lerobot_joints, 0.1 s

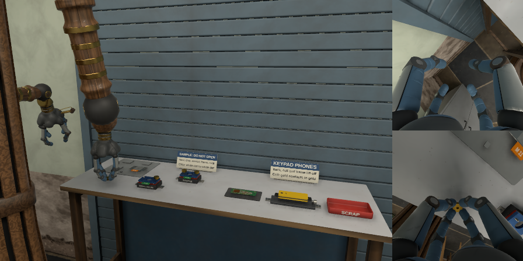R joints 11 10 -71 79 9 -81 139, 387 128 41, 0 1 -100, 18 -98 -1, 18, tips 0 -18 179, 18 0 179, 0 19 178, -19 0 179. L joints -9 -33 32 118 2 -66 98, 349 534 169, 30 33 -89, 43 -88 -19, 80, tips 0 50 179, 50 0 179, 0 -49 179, -50 0 178. Torso joints 705. Base. Camera -327 -1056 571, 73 65 -23, 66 -75 0
{"right_j1.pos": 10.6, "right_j2.pos": 9.6, "right_j3.pos": -71.5, "right_j4.pos": 78.7, "right_j5.pos": 9.2, "right_j6.pos": -81.3, "right_j7.pos": 138.8, "right_grip.pos": 9, "right_thumb_x.pos": 0.0, "right_thumb_y.pos": -18.1, "right_thumb_z.pos": 178.6, "right_index_x.pos": 18.1, "right_index_y.pos": -0.2, "right_index_z.pos": 179.0, "right_middle_x.pos": -0.5, "right_middle_y.pos": 19.1, "right_middle_z.pos": 178.2, "right_ring_x.pos": -19.0, "right_ring_y.pos": -0.5, "right_ring_z.pos": 179.0, "left_j1.pos": -9.2, "left_j2.pos": -32.7, "left_j3.pos": 31.6, "left_j4.pos": 117.9, "left_j5.pos": 2.3, "left_j6.pos": -66.1, "left_j7.pos": 98.3, "left_grip.pos": 41, "left_thumb_x.pos": 0.0, "left_thumb_y.pos": 50.1, "left_thumb_z.pos": 178.7, "left_index_x.pos": 50.1, "left_index_y.pos": -0.1, "left_index_z.pos": 178.6, "left_middle_x.pos": -0.3, "left_middle_y.pos": -49.4, "left_middle_z.pos": 178.5, "left_ring_x.pos": -49.9, "left_ring_y.pos": 0.0, "left_ring_z.pos": 178.5, "t1.pos": 705.0, "forward.pos": 0.0, "left.pos": 0.0, "turn_left.pos": 0.0}

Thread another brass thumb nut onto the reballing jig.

{"right_j1.pos": 18.6, "right_j2.pos": 7.1, "right_j3.pos": -74.5, "right_j4.pos": 84.1, "right_j5.pos": 6.7, "right_j6.pos": -84.9, "right_j7.pos": 127.7, "right_grip.pos": 1, "right_thumb_x.pos": 0.0, "right_thumb_y.pos": -6.2, "right_thumb_z.pos": 172.3, "right_index_x.pos": -0.7, "right_index_y.pos": 1.0, "right_index_z.pos": 168.2, "right_middle_x.pos": -0.9, "right_middle_y.pos": 2.3, "right_middle_z.pos": 168.4, "right_ring_x.pos": -0.8, "right_ring_y.pos": -1.7, "right_ring_z.pos": 168.9, "left_j1.pos": -9.2, "left_j2.pos": -32.7, "left_j3.pos": 31.6, "left_j4.pos": 117.9, "left_j5.pos": 2.3, "left_j6.pos": -66.2, "left_j7.pos": 98.3, "left_grip.pos": 41, "left_thumb_x.pos": 0.0, "left_thumb_y.pos": 50.1, "left_thumb_z.pos": 178.7, "left_index_x.pos": 50.5, "left_index_y.pos": 0.0, "left_index_z.pos": 178.7, "left_middle_x.pos": -0.4, "left_middle_y.pos": -49.8, "left_middle_z.pos": 178.6, "left_ring_x.pos": -49.4, "left_ring_y.pos": 0.0, "left_ring_z.pos": 178.7, "t1.pos": 705.0, "forward.pos": 0.0, "left.pos": 0.0, "turn_left.pos": 0.0}
